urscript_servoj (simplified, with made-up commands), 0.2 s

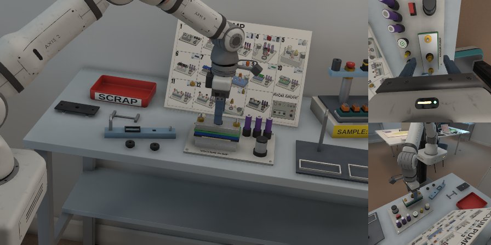R joints 53 48 76 0 55 -138, 451 -522 112, 0 -1 -100, -100 9 0, 72. Torso joints 480. Base. Camera -1063 -479 863, 89 3 -46, 7 -99 7
servoj([0.9275, 0.8358, 1.3275, -0.0036, 0.9686, -2.4095])
rq_move(89)
set_torso([0.480])
set_base([0.000, 0.000, 0.0000])

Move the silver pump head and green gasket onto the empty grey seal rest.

servoj([0.9275, 0.8725, 1.3376, -0.0037, 0.9219, -2.4093])
